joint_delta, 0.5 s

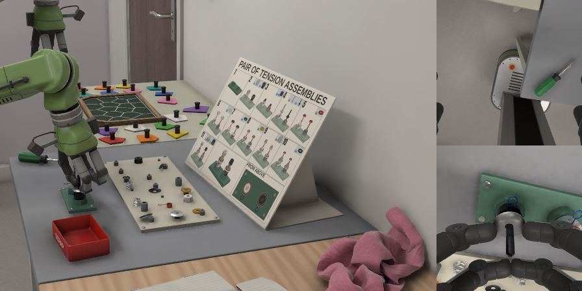R joints 2 -25 25 104 150 110 35, 407 -188 39, 23 8 -97, -31 95 0, 19, tips 18 -17 131, 18 18 131, -18 7 130, -18 -5 130. L joints 0 -51 88 79 110 159 -148, 369 198 201, 0 0 -100, 20 -98 0, 126, tips 18 74 147, 18 -74 147, -18 -74 147, -18 74 147. Torso joints 802. Base. Camera 261 -1535 587, 28 90 -32, 96 -29 2

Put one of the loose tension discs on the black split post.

R499499499500500499502503t500498500i500502500m500501500r500499500 B500500500
